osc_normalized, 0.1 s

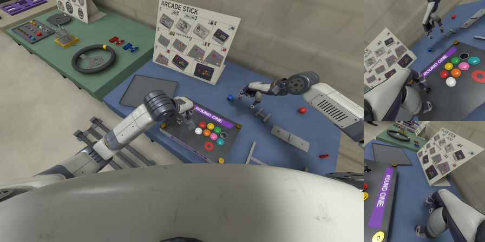R 483 -331 124, -12 19 -97, 92 39 -4, 35, tips 15 12 124, 15 81 126, 6 44 74, -10 40 66, -21 39 59. L 402 -30 139, 0 0 -100, -75 66 0, 38, tips 15 -20 125, 24 -73 126, 6 -73 125, -10 -40 66, -21 -39 60. Base. Head -3 62. Camera 114 -4 648, 47 -2 -88, -5 -100 0

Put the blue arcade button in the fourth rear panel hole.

[0.122, 0.011, -0.044, 0.061, 0.029, 0.082, 0.54, 0.000, 0.000, 0.000, 0.000, 0.000, 0.000, 0.000, 0.000, 0.000, 0.000, 0.000, 0.000, 0.000, 0.000, 0.000, 0.000, 0.000, 0.000, 0.000, 0.000, 0.000, 0.21, 0.000, 0.000, 0.000, 0.000, 0.000, 0.000, 0.000, 0.000, 0.000, 0.000, 0.000, 0.000, 0.000, 0.000, 0.000, 0.000, 0.000, 0.000, 0.000, 0.000]
